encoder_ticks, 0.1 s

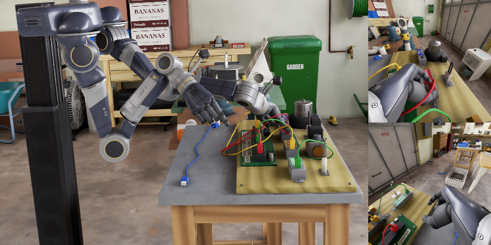R joints -23 19 12 120 -39 -97 79, 497 -229 174, 58 15 -80, 25 -97 0, 17, tips 15 24 125, 15 70 126, 6 43 74, -10 40 66, -22 39 60. L joints -34 62 21 24 -72 -78 139, 700 60 70, 62 6 -78, 4 -100 -4, 9, tips 15 -30 124, 16 -65 125, 6 -43 69, -10 -42 61, -22 -40 56. Torso joints 604. Base. Camera 548 -1758 556, -11 96 -24, 99 10 -5
1786,2264,2179,3412,1606,948,2952,17,15,24,125,15,70,126,6,43,74,-10,40,66,-22,39,60,1662,2757,2283,2317,1232,1155,3630,9,15,-30,124,16,-65,125,6,-43,69,-10,-42,61,-22,-40,56,604,0,0,2048

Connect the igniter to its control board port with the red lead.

1790,2257,2182,3423,1616,948,2936,17,15,24,125,15,69,126,6,43,74,-10,40,65,-21,39,60,1654,2744,2285,2346,1235,1148,3616,19,15,-23,125,15,-69,126,6,-44,73,-10,-42,63,-22,-40,58,604,0,0,2048
